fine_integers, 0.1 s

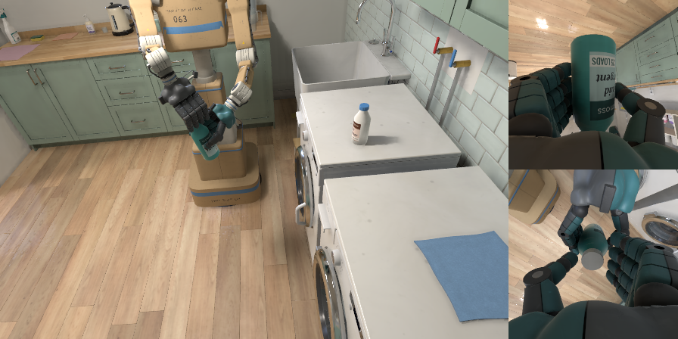R 654 25 999, -1 25 -97, 77 62 15, 60, tips 0 -44 180, 43 41 183, 14 41 183, -14 41 183, -43 41 183. L 654 53 884, 46 -69 -56, 87 48 12, 68, tips 0 48 180, 43 -46 184, 14 -46 184, -14 -46 184, -43 -45 184. Camera 1801 325 1683, -75 -5 -66, 2 100 -10
65442,2474,99888,-12751,-27287,-3377,5969,0,-4430,17995,4273,4119,18339,1424,4119,18339,-1424,4119,18339,-4273,4119,18339,65390,5277,88381,11743,18678,-4794,6796,0,4820,17970,4273,-4556,18359,1425,-4565,18360,-1424,-4555,18359,-4273,-4549,18359

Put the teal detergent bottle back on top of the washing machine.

65458,2460,99934,-12754,-27295,-3401,6011,0,-4503,18015,4273,4069,18363,1424,4069,18363,-1424,4069,18363,-4273,4069,18363,65397,5296,88458,11751,18683,-4786,5340,0,1933,17317,4273,-3190,18160,1424,-3198,18161,-1424,-3189,18160,-4273,-3218,18161
